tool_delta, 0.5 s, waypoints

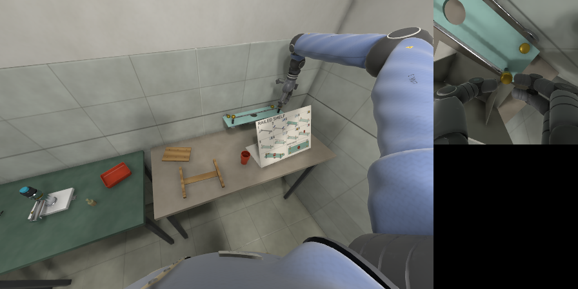R 448 551 880, 0 100 0, 60 0 80, 27, tips 0 -26 159, 15 23 160, -15 22 160. Base. Camera 780, 0 74 68, 100 1 0

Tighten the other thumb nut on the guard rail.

R503501459500496458505t500497500i500503500m500503500 B500500500
